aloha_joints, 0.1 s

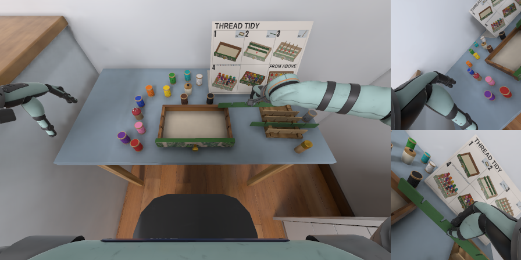R joints 71 71 -75 114 60 -71 97, 534 -238 84, 7 -1 -100, 100 -2 7, 0, tips 13 32 105, 18 43 106, 3 44 106. L joints -25 95 54 143 109 -89 80, 339 322 258, 0 0 -100, -100 0 0, 81, tips 13 10 103, 18 -89 104, 3 -89 105. Torso joints 242. Base. Head 0 52. Camera 131 0 532, 52 0 -86, 0 -100 0
[-0.438, 1.660, 0.941, 2.497, 1.907, -1.554, 1.394, 1.00, 0.013, 0.010, 0.103, 0.018, -0.089, 0.104, 0.003, -0.089, 0.105, 1.234, 1.236, -1.317, 1.997, 1.044, -1.242, 1.698, 0.00, 0.013, 0.032, 0.105, 0.018, 0.043, 0.106, 0.003, 0.044, 0.106, 0.242, 0.000, 0.000, 0.000, -0.001, 0.901]

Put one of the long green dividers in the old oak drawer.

[-0.438, 1.659, 0.944, 2.496, 1.910, -1.556, 1.393, 1.00, 0.013, 0.010, 0.103, 0.018, -0.089, 0.104, 0.003, -0.089, 0.105, 1.283, 1.112, -1.341, 2.026, 1.060, -1.395, 1.845, 0.00, 0.014, 0.042, 0.102, 0.018, 0.038, 0.104, 0.004, 0.040, 0.104, 0.242, 0.000, 0.000, 0.000, -0.001, 0.901]
